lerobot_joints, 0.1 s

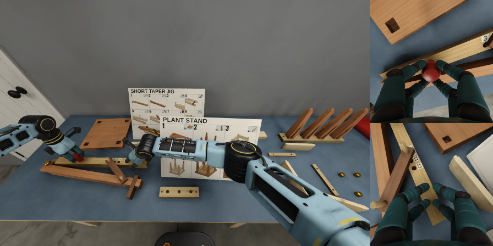R joints 65 -10 -92 67 55 -49 109, 446 246 61, 24 52 -82, 90 -43 0, 5, tips 19 -11 131, 19 10 131, -19 10 131, -19 -10 131. L joints 74 78 -90 80 89 -75 68, 443 521 78, -1 0 -100, -41 -91 0, 17, tips 19 16 130, 19 -17 130, -19 -8 131, -19 6 131. Torso joints 736. Base. Head 0 45. Camera 132 3 619, 71 0 -71, 0 -100 0
{"right_j1.pos": 64.7, "right_j2.pos": -10.1, "right_j3.pos": -91.8, "right_j4.pos": 66.9, "right_j5.pos": 55.2, "right_j6.pos": -49.2, "right_j7.pos": 108.8, "right_grip.pos": 5, "right_thumb_x.pos": 18.8, "right_thumb_y.pos": -11.0, "right_thumb_z.pos": 131.2, "right_index_x.pos": 18.6, "right_index_y.pos": 10.4, "right_index_z.pos": 130.9, "right_middle_x.pos": -18.6, "right_middle_y.pos": 10.4, "right_middle_z.pos": 130.5, "right_ring_x.pos": -18.6, "right_ring_y.pos": -10.2, "right_ring_z.pos": 130.6, "left_j1.pos": 74.4, "left_j2.pos": 78.2, "left_j3.pos": -90.2, "left_j4.pos": 79.9, "left_j5.pos": 89.2, "left_j6.pos": -74.6, "left_j7.pos": 67.8, "left_grip.pos": 15, "left_thumb_x.pos": 19.0, "left_thumb_y.pos": 15.6, "left_thumb_z.pos": 129.9, "left_index_x.pos": 18.6, "left_index_y.pos": -17.2, "left_index_z.pos": 130.2, "left_middle_x.pos": -18.6, "left_middle_y.pos": -7.5, "left_middle_z.pos": 130.9, "left_ring_x.pos": -18.6, "left_ring_y.pos": 6.0, "left_ring_z.pos": 130.9, "t1.pos": 736.2, "forward.pos": 0.0, "left.pos": 0.0, "turn_left.pos": 0.0, "pan.pos": -0.1, "tilt.pos": 45.1}

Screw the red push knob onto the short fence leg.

{"right_j1.pos": 64.2, "right_j2.pos": -10.3, "right_j3.pos": -92.1, "right_j4.pos": 66.0, "right_j5.pos": 55.1, "right_j6.pos": -48.4, "right_j7.pos": 108.3, "right_grip.pos": 5, "right_thumb_x.pos": 18.8, "right_thumb_y.pos": -11.2, "right_thumb_z.pos": 131.3, "right_index_x.pos": 18.6, "right_index_y.pos": 10.7, "right_index_z.pos": 131.0, "right_middle_x.pos": -18.6, "right_middle_y.pos": 18.6, "right_middle_z.pos": 133.4, "right_ring_x.pos": -18.6, "right_ring_y.pos": -17.1, "right_ring_z.pos": 133.5, "left_j1.pos": 76.2, "left_j2.pos": 77.9, "left_j3.pos": -92.1, "left_j4.pos": 79.9, "left_j5.pos": 89.4, "left_j6.pos": -74.2, "left_j7.pos": 30.1, "left_grip.pos": 2, "left_thumb_x.pos": 18.1, "left_thumb_y.pos": 8.2, "left_thumb_z.pos": 127.4, "left_index_x.pos": 18.6, "left_index_y.pos": -4.6, "left_index_z.pos": 125.6, "left_middle_x.pos": -18.6, "left_middle_y.pos": 6.5, "left_middle_z.pos": 124.5, "left_ring_x.pos": -18.6, "left_ring_y.pos": -8.5, "left_ring_z.pos": 123.9, "t1.pos": 735.9, "forward.pos": 0.1, "left.pos": -0.1, "turn_left.pos": 0.0, "pan.pos": -0.2, "tilt.pos": 45.0}
